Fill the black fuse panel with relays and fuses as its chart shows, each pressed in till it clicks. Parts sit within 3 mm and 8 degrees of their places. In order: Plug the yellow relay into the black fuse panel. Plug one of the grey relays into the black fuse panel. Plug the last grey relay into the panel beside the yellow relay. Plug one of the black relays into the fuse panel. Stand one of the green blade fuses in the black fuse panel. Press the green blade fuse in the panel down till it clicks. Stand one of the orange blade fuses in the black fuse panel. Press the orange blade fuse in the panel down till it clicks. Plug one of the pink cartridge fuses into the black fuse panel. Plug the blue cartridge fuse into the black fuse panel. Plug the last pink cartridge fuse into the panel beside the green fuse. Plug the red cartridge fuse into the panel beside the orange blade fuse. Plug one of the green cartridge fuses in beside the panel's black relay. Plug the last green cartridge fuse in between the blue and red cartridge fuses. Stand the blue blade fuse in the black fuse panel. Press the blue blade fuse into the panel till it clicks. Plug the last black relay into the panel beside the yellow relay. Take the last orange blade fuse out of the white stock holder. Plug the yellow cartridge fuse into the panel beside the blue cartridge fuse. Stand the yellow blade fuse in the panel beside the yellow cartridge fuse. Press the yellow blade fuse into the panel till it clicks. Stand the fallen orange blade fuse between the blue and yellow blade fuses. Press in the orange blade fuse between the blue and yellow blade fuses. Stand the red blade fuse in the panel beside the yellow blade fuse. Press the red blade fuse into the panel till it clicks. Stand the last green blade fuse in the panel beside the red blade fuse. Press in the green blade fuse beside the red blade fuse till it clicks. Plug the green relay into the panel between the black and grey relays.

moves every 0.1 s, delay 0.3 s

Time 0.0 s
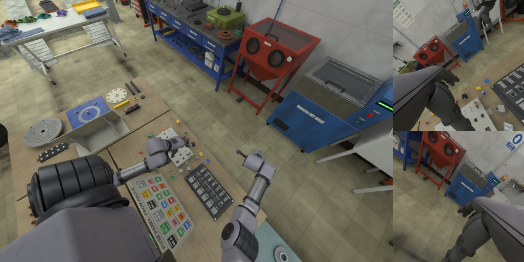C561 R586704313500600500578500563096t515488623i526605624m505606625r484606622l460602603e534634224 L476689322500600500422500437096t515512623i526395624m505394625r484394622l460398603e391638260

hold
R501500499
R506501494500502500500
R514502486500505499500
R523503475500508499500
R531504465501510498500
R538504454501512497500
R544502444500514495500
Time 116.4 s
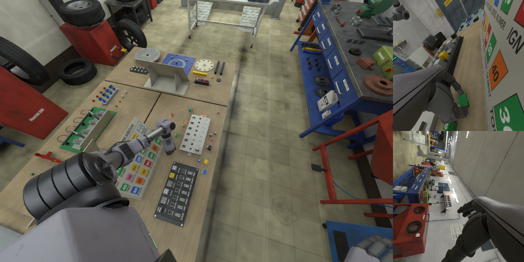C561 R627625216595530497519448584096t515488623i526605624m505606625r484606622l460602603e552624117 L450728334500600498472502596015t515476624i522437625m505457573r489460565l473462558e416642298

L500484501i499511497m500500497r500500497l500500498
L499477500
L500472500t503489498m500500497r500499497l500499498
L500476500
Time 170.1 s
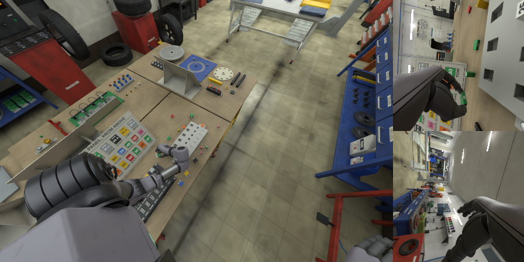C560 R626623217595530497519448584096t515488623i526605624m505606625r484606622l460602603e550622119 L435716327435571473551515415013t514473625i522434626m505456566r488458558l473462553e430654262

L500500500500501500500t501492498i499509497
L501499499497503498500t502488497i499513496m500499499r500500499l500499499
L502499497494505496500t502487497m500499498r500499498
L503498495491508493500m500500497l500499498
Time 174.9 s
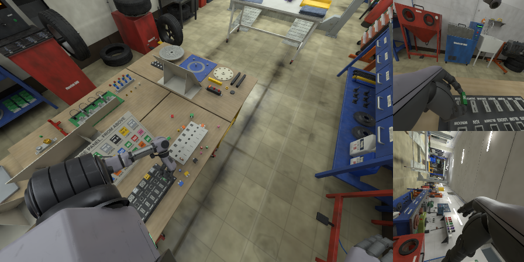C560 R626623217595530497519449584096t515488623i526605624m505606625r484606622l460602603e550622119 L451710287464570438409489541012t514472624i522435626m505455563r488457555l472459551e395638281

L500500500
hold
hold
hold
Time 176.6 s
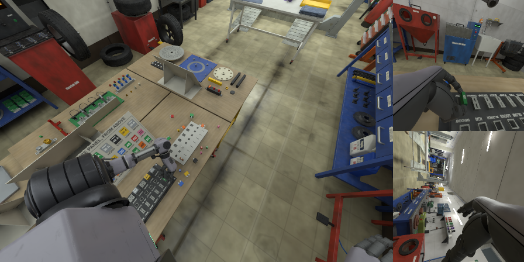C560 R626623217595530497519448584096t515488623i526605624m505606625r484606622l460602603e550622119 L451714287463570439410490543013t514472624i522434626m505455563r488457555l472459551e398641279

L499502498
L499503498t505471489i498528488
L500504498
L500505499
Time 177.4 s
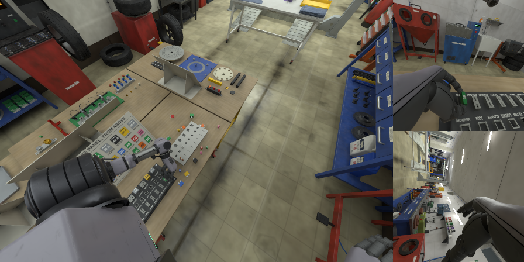C560 R626623217595530497519448584096t515488623i526605624m505606625r484606622l460602603e550622119 L451715287463570439410490543012t513471624i522435625m505455563r488457555l472459551e399641279

hold
L500501499
L500499501t500500499i500499500
L500497501501500499500t500502500i500497500
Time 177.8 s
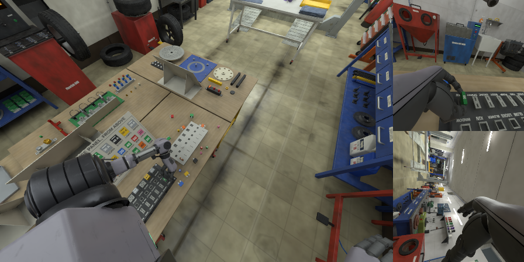C560 R626623217595530497519448584096t515488623i526605624m505606625r484606622l460602603e550622119 L451715287463570439410490543014t513473624i522434626m505455563r488457555l472459551e399641279

L500491500507500496500t501505500i501495500m500501503r500501503l500501502
L499485499512500493500m500502507r500503506l501502505
L498483497515500491500t501502500i500499500m500502507r500503507l501502506
L500484496515500491500t501500500m500501507r500501506l500502505
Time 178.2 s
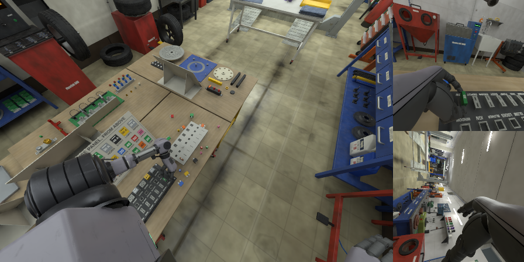C560 R626623217595530497519448584096t515488623i526605624m505606625r484606622l460602603e550622119 L451715287463571439410490543017t513475624i522432626m505455563r488457555l472459551e399641279

L504489494515500490500r500500505l500501503
L506495493515500490500m500499503l500500502
L506498492515500490500
L506499492515499491500m500500501l500500501
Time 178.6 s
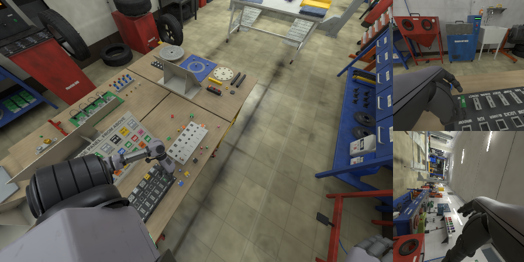C560 R626623217595530497519448584096t515488623i526605624m505606625r484606622l460602603e550622119 L451709287472585455409492542021t514478624i523429626m505457571r489460563l473462557e385632278

L507499493515500491500
L506499493515500490500
L503501494516500490500
L499502496515500491500
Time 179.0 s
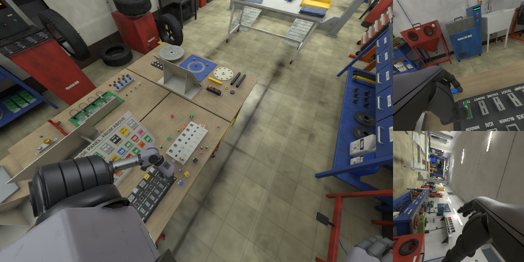C560 R626623217595530497519448584096t515488623i526605624m505606625r484606622l460602603e550622119 L454708285485596475408496540021t515478624i523429626m505456574r489460566l473462559e378627270

L499503498509500494500
L500504499503500498500
L500504501
L500504499
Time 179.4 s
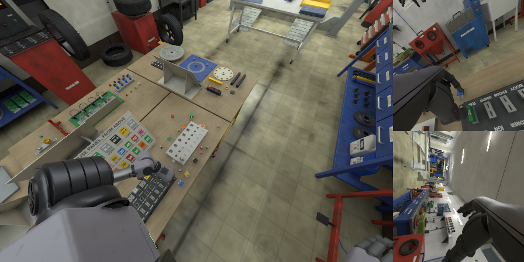C560 R626623217595530497519449584096t515488623i526605624m505606625r484606622l460602603e550622119 L456708283498600497408500539020t515478624i523429626m505457574r489460566l473462559e375624257

L499503500
L499504499
hold
hold
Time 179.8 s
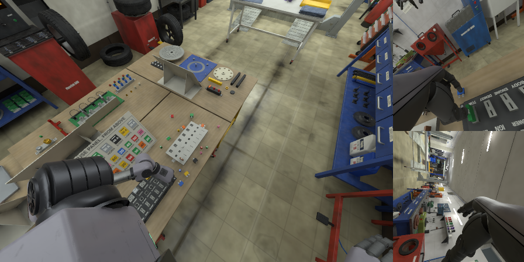C560 R626623217595530497519448584096t515488623i526605624m505606625r484606622l460602603e550622119 L456710283500600500408500540020t515478624i523429626m505457574r489460566l473462559e375624255

Lt501502501
hold
hold
hold
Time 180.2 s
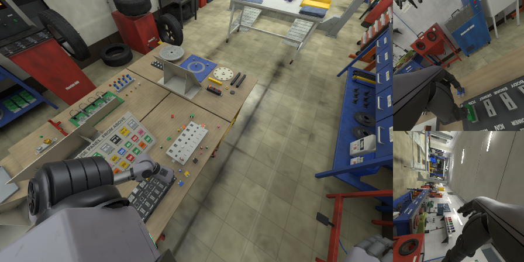C560 R626623217595530497519448584096t515488623i526605624m505606625r484606622l460602603e550622119 L456710283500600500408500540020t515477624i523429626m505457574r489460566l473462559e376625255

L500505499t500502501
L500506499
L499506498
L499506498
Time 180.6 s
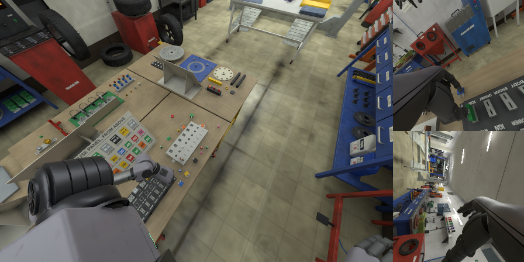C560 R626623217595530497519448584096t515488623i526605624m505606625r484606622l460602603e550622119 L456710283500600500408500540020t515478624i523429626m505457574r489460566l473462559e376625255

hold
Lt501499501
L499507498
Lt501499500
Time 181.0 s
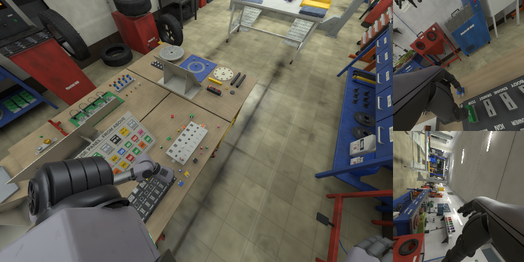C560 R626623217595530497519448584096t515488623i526605624m505606625r484606622l460602603e550622119 L456710283499600500408499540022t515480625i523429626m505457574r489460566l473462559e376625254

L498507498t501499500
L498506498
hold
Lt500502500
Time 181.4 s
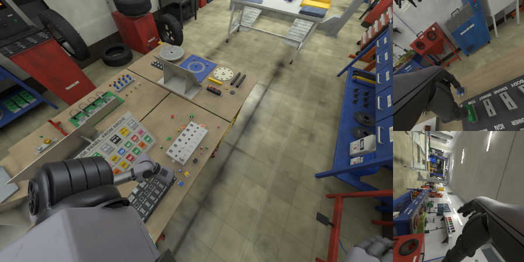C560 R626623217595530497519448584096t515488623i526605624m505606625r484606622l460602603e550622119 L456711283499600500408499540020t515478625i523429626m505457574r489460566l473462559e376625254

Lt501503500
hold
L499501499t501503501
L500497500t501503501
L500491501t501503501
L501486501t500501500
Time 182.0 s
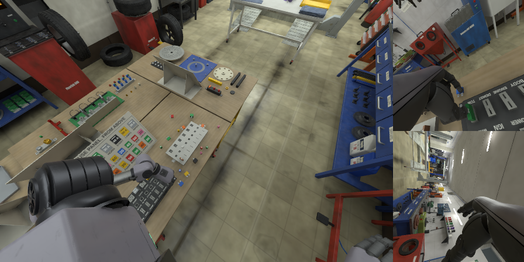C560 R626623217595530497519448584096t515488623i526605624m505606625r484606622l460602603e550622119 L456711283499600500408499540019t515477624i523429626m505457574r489460566l473462559e376625254

L500482500t499499500
L500481499
L500488500
L500496500
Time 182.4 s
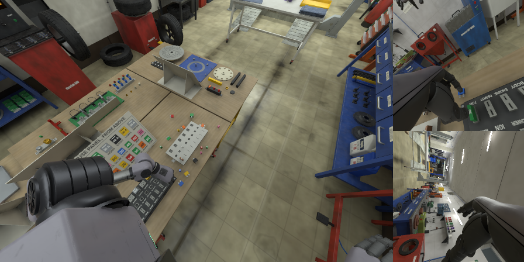C560 R626623217595530497519448584096t515488623i526605624m505606625r484606622l460602603e550622119 L456708284500600500408500539022t516480625i523429626m505457574r489460566l473462559e374623257

hold
hold
hold
hold
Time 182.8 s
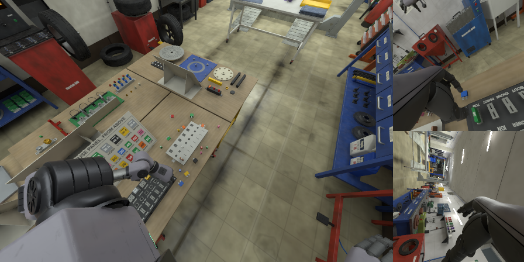C560 R626623217595530497519448584096t515488623i526605624m505606625r484606622l460602603e550622119 L456702283500600499408500539021t515479625i523429626m505457574r489460566l473462559e371619259

B499502496
B497506483
B494511465
B491517448
B489521437
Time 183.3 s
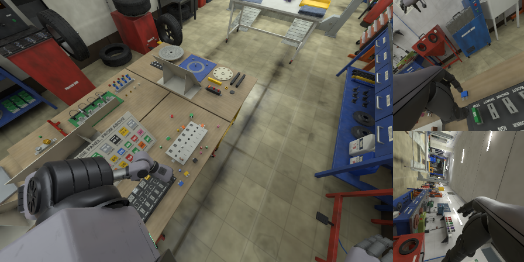C560 R625623216595530497519448584096t515488623i526605624m505606625r484606622l460602603e550622119 L456702284500600499408500540021t515478625i523429626m505457574r489460566l473462559e371619260

B489523433
B489522435
B491520442
B493515456
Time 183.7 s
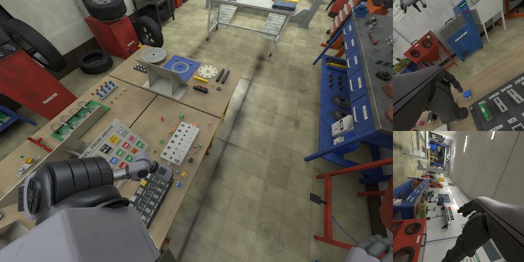C560 R625620215595530495521449583096t515488623i526605624m505606625r484606622l460602603e551619120 L456700285500600500409500542021t515478625i523429626m505457574r489460566l473462559e371617260

B496509473
hold
hold
hold
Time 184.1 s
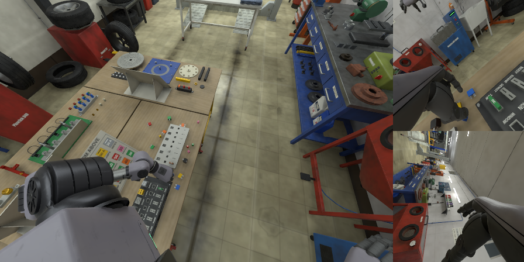C562 R626625211595530497519448584096t515488623i526605624m505606625r484606622l460602603e552623113 L456704277500600500408500540021t515478625i523429626m505457574r489460566l473462559e372621252

hold
hold
hold
L500501504500496501500t500496500i500503500
L500501509500491502500t500494500i499505500
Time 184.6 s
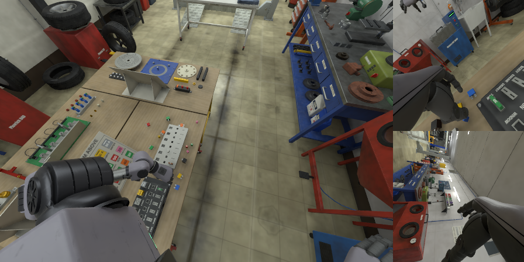C562 R627624212595530498518448584096t515488623i526605624m505606625r484606622l460602603e552623113 L456704277500600499408500539021t515478625i523429626m505457574r489460566l473462559e372621252

L500502515500486503500t500494500i499505500
L499502518500483503500t500494500i499506500
L499503519501481503500t500494500i499506500
L498503520501481504500t500495500i499506500
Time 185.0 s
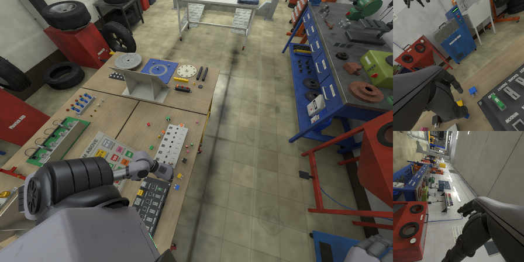C562 R627624212595530498518448584096t515488623i526605624m505606625r484606622l460602603e552623113 L456704279498600499405499531015t515474625i522433626m505457574r489460566l473462559e372621252

L498503520501481504500t500494500i499506500
L498502521501481503500t500494500i499506500
L498503521501481503500t501492497i500508497m500500499l500500499
L498503521500481503500t500498499i500502499m500499500l500501500
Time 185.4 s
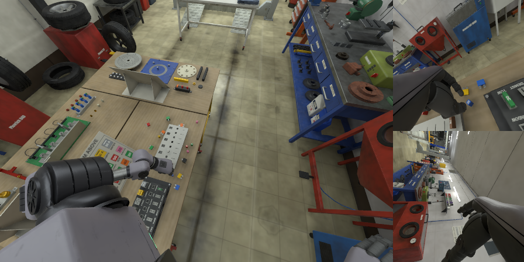C562 R627624212595530498518449584096t515488623i526605624m505606625r484606622l460602603e552623113 L455705287493600498400493504004t515467625i522440626m505457574r489460566l473462559e372622252

L498503521501481503500i500499500m500500501l500500501
L497503521501481502500m500500501l500500501
L496503520501481502500t500501501
L496502521501481502500
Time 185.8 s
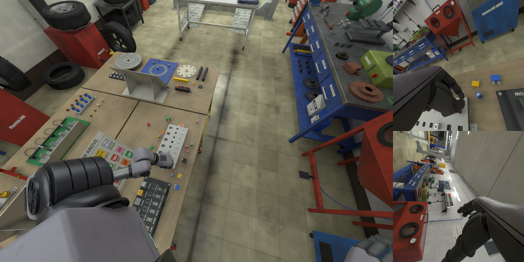C562 R627624212595530498518448584096t515488623i526605624m505606625r484606622l460602603e552623113 L454706296490599496403489477000t515461623i521446624m505456574r489460566l473463559e374623253

L497503521501481502500
L496503521501481502500
L496503520501481502500
L496502520502481502500
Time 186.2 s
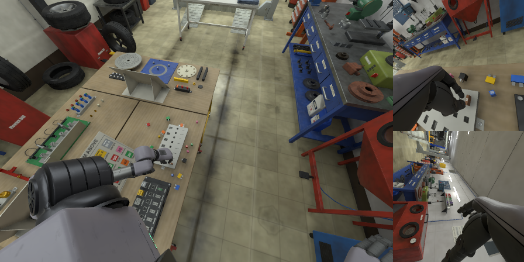C562 R627624212595530498518448584096t515488623i526605624m505606625r484606622l460602603e552623113 L452708305489599493414487451000t515463625i521445625m505456575r489460566l473463560e375625253

L496502520502481502500
L495503521502481502500
L494503521502481502500
L495502520502481501500
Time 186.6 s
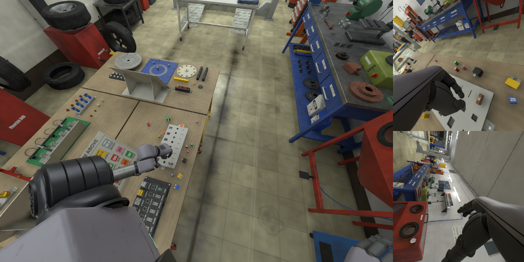C562 R627624212595530498518448584096t515488623i526605624m505606625r484606622l460602603e552623113 L451709314488599491431486429000t515463625i521445625m505456575r489460566l473463560e378629254

L495502520502481501500
L494502520502481501500
L494502520502481501500
L494502519502482501500
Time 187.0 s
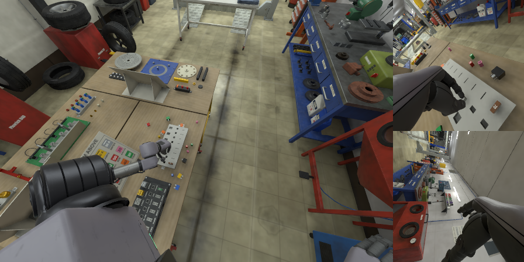C562 R627624212595530498518448584096t515488623i526605624m505606625r484606622l460602603e552623113 L449710321489599490451486414000t515463625i521445625m505456575r489460566l473463560e381632256

L495502520503482501500
L494502520503481501500
L494502519503481501500
L493502519503480501500
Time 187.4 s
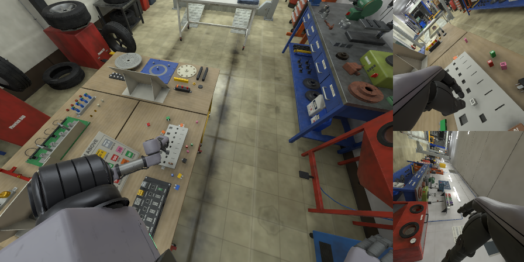C562 R627624212595530498518448584096t515488623i526605624m505606625r484606622l460602603e552623113 L446711331491599490480488403000t515463625i521445625m505456575r489460566l473463560e385635260

L494502518503481500500
L494502518503482500500
L493502519503481501500
L494501519503481501500
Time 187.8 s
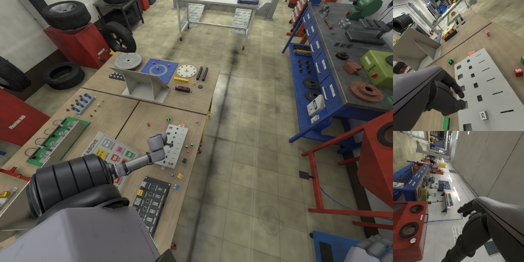C562 R627624212595530498518448584096t515488623i526605624m505606625r484606622l460602603e552623113 L443712339493599491508492401000t515463625i521445625m505456575r489460566l473463560e390639263

L494501518503481501500
L493502518503481501500
L493502518503481501500
L494501518503481500500
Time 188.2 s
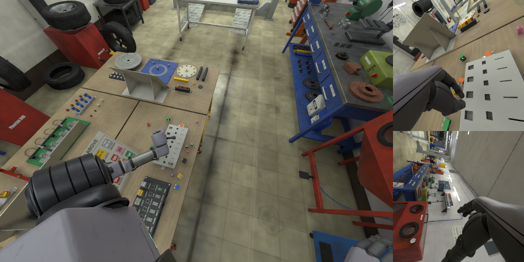C562 R627624212595530498518448584096t515488623i526605624m505606625r484606622l460602603e552623113 L440712347495600494535496406000t515463625i521445625m505456575r489460566l473463560e396642267

L494501517503482500500
L493501517504482501500
L493501517504481501500
L494500517503481501500
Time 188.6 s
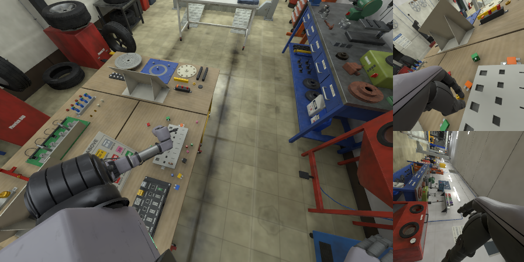C562 R627624212595530498518448584096t515488623i526605624m505606625r484606622l460602603e552623113 L438713355496600497560500420000t515463625i521445625m505456575r489460566l473463560e403644273

L494500517503481501500
L494500517503481500500
L494500516504482500500
L494500515504483501500
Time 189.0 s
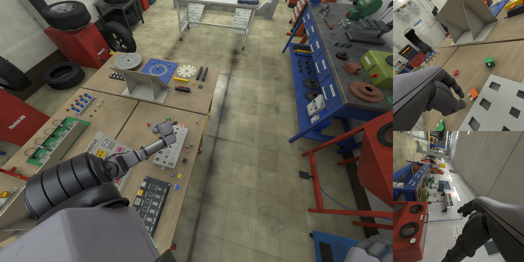C562 R627624212595530498518448584096t515488623i526605624m505606625r484606622l460602603e552623113 L435713362496600500579504439000t515463625i521445625m505456575r489460566l473463560e410646279

L495500511503486501500
L497500508502490500500
L498500504501495500500
hold
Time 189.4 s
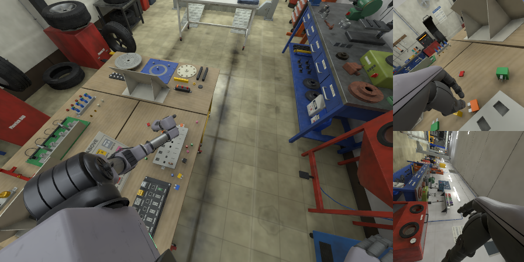C562 R627624212595530498518448584096t515488623i526605624m505606625r484606622l460602603e552623113 L432713368495600504592506462000t515463625i521445625m505456575r489460566l473463560e418646286

hold
hold
hold
hold
hold
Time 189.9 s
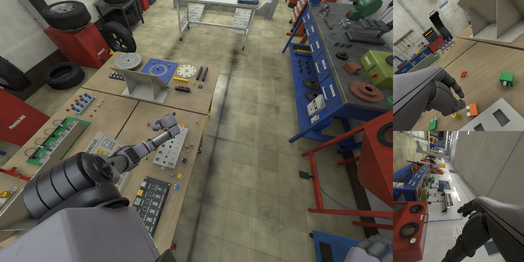C562 R627624212595530498518448584096t515488623i526605624m505606625r484606622l460602603e552623113 L432713370495600505595507468000t515463625i521445625m505456575r489460566l473463560e421646289

L502509497499501500500
L503518495499503501500
L503523495
L501522498500501500500
L500519501
L500515501
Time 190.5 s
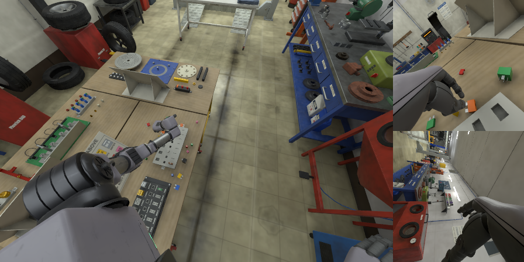C562 R627624212595530498518448584096t515488623i526605624m505606625r484606622l460602603e552623113 L432717369494600504594507466000t515463625i521445625m505456575r489460566l473463560e423646288

L500510500
L499505499
L492503495
L484503491
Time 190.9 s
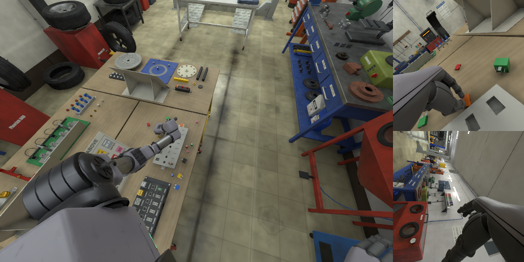C562 R627624212595530498518448584096t515488623i526605624m505606625r484606622l460602603e552623113 L432725369494600504593507465000t515463625i521445625m505456575r489460566l473463560e428647288

L479503488
L478503487
L479503487
L479503488t498501500
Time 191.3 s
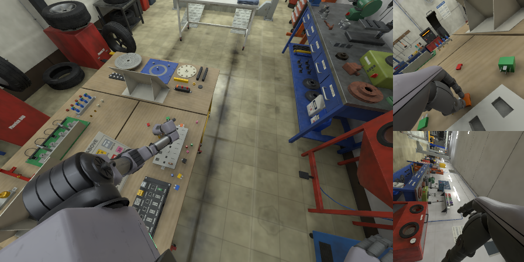C562 R627625212595530498518448584096t515488623i526605624m505606625r484606622l460602603e552623113 L430726368494600505593507465000t516462624i521445625m505456575r489460566l473463560e426648287

L479503488
L479503487
L479503487
L479503488t498502500
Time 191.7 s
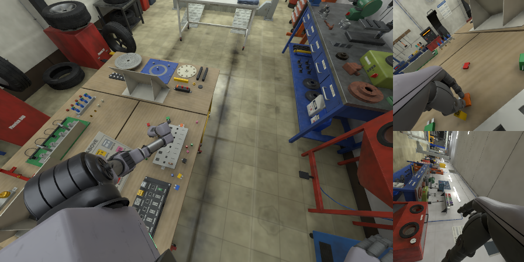C562 R627625212595530498518448584096t515488623i526605624m505606625r484606622l460602603e552623113 L421726363494600505593507465000t516462624i521445625m505456575r489460566l473463560e417647283

L479503488
L480503488
L479503487t498502501
L479503487
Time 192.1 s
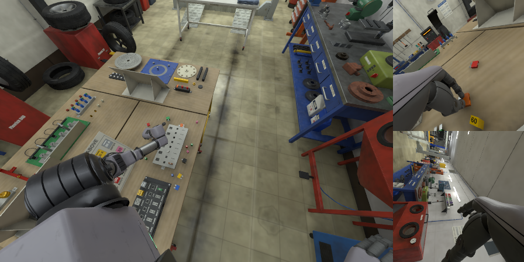C562 R627625212595530498518448584096t515488623i526605624m505606625r484606622l460602603e552623113 L413726359495600505593507465000t515462624i521445625m505456575r489460566l473463560e408644280

L479503487
L479503487
L479503487
L481503488
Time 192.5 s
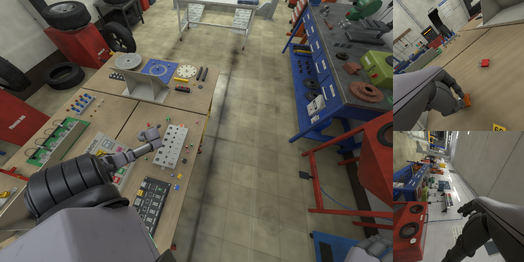C562 R627625212595530498518448584096t515488623i526605624m505606625r484606622l460602603e552623113 L405726355495600505593507465000t515462624i521445625m505456575r489460566l473463560e400641278

L487503491
Lt499502501
hold
hold
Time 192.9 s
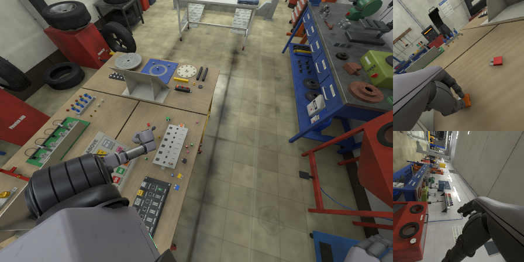C562 R627625212595530498518448584096t515488623i526605624m505606625r484606622l460602603e552623113 L397726351494600505593507465000t515462624i521445625m505456575r489460566l473463560e393638276

L501501499
L502497499
L502488500t499503500
L500479500t500501500
L500472501t501499499
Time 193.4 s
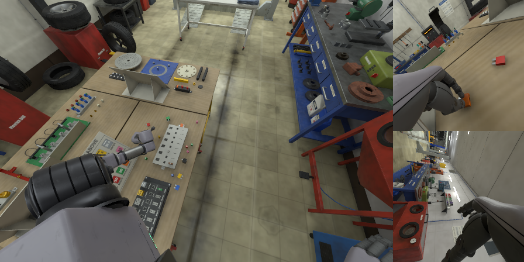C562 R627625212595530498518448584096t515488623i526605624m505606625r484606622l460602603e552623113 L397726350494600505593507465000t515461625i521445625m505456575r489460566l473463560e392637276

L500471500
L500481500
hold
hold
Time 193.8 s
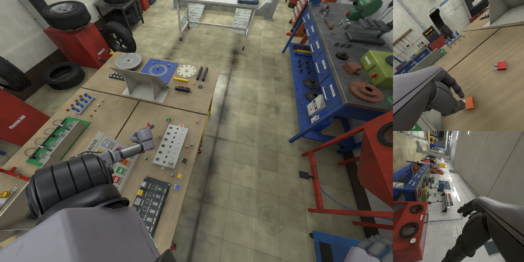C562 R627624212595530498518448584096t515488623i526605624m505606625r484606622l460602603e552623113 L397718350494600505593507465000t514464625i521445625m505456575r489460566l473463560e386632277

hold
hold
B498501493
B494504482
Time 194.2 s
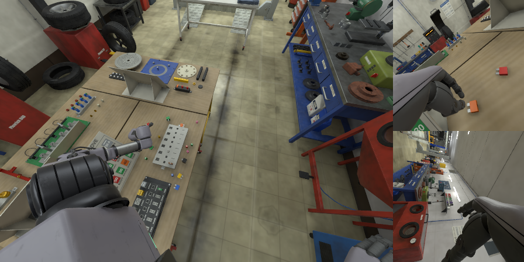C562 R627624212595530498518449584096t515488623i526605624m505606625r484606622l460602603e552623113 L397713350494600504594507465000t515463624i521445625m505456575r489460566l473463560e383627279

B490508467
B486512455
B482515443
B479517434
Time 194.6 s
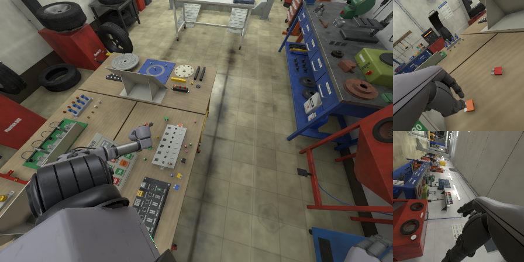C562 R626624210595530497519448584096t515488623i526605624m505606625r484606622l460602603e552623113 L398713351494600504593507464000t515463624i521445625m505456575r489460566l473463560e383628279

B478518427
B477519423
B477520423
B476520423
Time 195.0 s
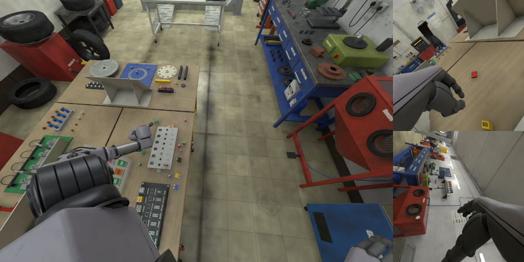C561 R623624210595530494522449583096t515488623i526605624m505606625r484606622l460602603e549623117 L399713358494600505592507461000t515463624i521445625m505456575r489460566l473463560e381627285

B477519427
B479517433
B483515442
B486512451
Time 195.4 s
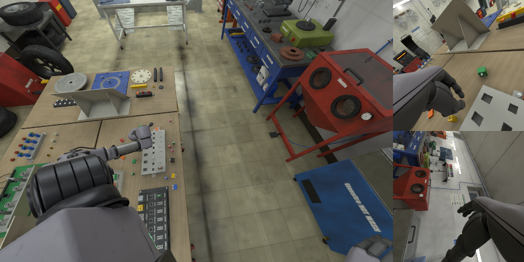C561 R624624210595531495521448583096t515488623i526605624m505606625r484606622l460602603e550623116 L400713358494600505592507462000t515463624i521445625m505456575r489460566l473463560e382628285

B489509464
B492505477
hold
hold
